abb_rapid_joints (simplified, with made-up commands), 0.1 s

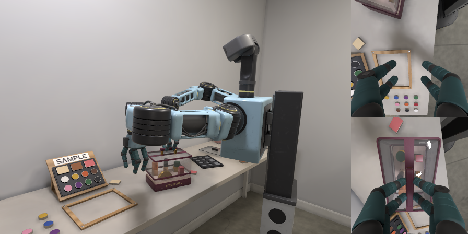R joints 109 14 -104 100 -73 78 116, 400 20 184, 0 0 -100, -84 55 0, 9, tips 18 -12 130, 19 13 131, -19 13 131, -19 -12 130. L joints 104 74 -102 123 -87 87 -149, 403 280 171, 2 -2 -100, -95 30 -3, 50, tips 18 33 131, 19 -34 131, -19 -33 131, -19 33 131. Torso joints 690. Base. Camera -129 924 497, 48 -87 -15, -87 -49 3
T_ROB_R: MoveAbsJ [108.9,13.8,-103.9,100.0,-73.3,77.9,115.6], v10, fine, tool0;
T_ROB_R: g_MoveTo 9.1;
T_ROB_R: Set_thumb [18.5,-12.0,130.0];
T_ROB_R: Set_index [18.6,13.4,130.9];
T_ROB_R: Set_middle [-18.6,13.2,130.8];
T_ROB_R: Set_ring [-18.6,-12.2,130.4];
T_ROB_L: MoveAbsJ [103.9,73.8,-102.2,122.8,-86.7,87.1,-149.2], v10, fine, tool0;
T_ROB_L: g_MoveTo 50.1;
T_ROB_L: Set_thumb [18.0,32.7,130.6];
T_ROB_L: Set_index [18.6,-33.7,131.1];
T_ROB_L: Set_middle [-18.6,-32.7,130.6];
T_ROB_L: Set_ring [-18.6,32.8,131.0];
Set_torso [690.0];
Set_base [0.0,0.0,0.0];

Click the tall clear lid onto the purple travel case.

T_ROB_R: MoveAbsJ [108.6,14.0,-103.9,100.1,-73.2,77.8,115.2], v20, fine, tool0;
T_ROB_R: g_MoveTo 0.0;
T_ROB_R: Set_thumb [18.5,10.1,118.0];
T_ROB_R: Set_index [18.6,-23.1,106.3];
T_ROB_R: Set_middle [-18.6,-22.2,106.2];
T_ROB_R: Set_ring [-18.6,21.9,107.0];
T_ROB_L: g_MoveTo 50.0;
T_ROB_L: Set_thumb [18.1,33.1,130.5];
T_ROB_L: Set_index [18.6,-33.3,131.1];
T_ROB_L: Set_middle [-18.6,-32.5,130.7];
T_ROB_L: Set_ring [-18.6,32.2,130.9];
Set_base [0.0,0.1,0.0];
